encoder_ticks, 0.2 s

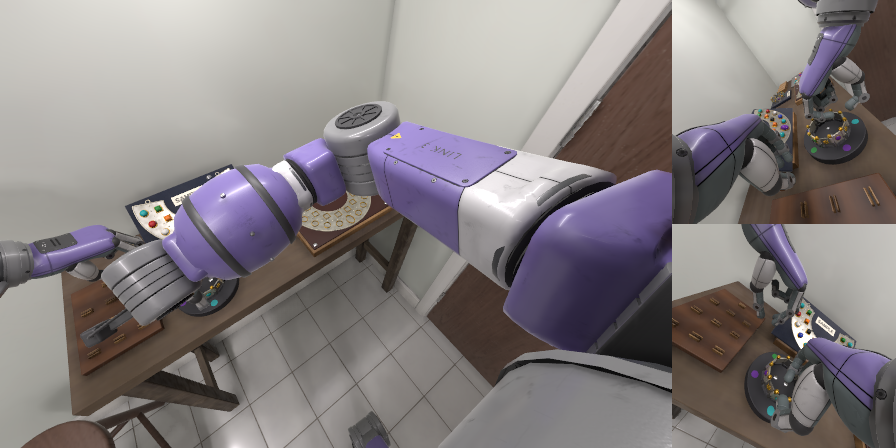R joints 100 13 -101 105 37 -88 98, 457 56 52, -4 -5 -100, 100 0 -4, 11, tips 17 28 107, 18 64 108, 7 44 66, -11 42 59. L joints 103 49 -99 80 132 -39 -68, 560 146 74, 7 -19 -98, -31 93 -20, 15, tips 15 -32 124, 23 -62 125, 6 -62 125, -10 -40 66. Torso joints 434. Base. Head -34 52. Camera 148 -42 510, 51 -34 -79, -56 -83 0
3180,2192,903,3246,2464,1046,3163,11,17,28,107,18,64,108,7,44,66,-11,42,59,3224,2600,916,2960,3551,1608,1277,15,15,-32,124,23,-62,125,6,-62,125,-10,-40,66,434,0,0,2048,1663,2637

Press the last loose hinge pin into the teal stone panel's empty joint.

3226,2272,920,3345,2490,1058,3126,28,16,17,108,16,77,108,7,44,72,-10,41,64,3224,2600,915,2961,3550,1610,1278,14,15,-32,124,23,-61,125,6,-61,125,-10,-40,65,434,0,0,2048,1664,2637
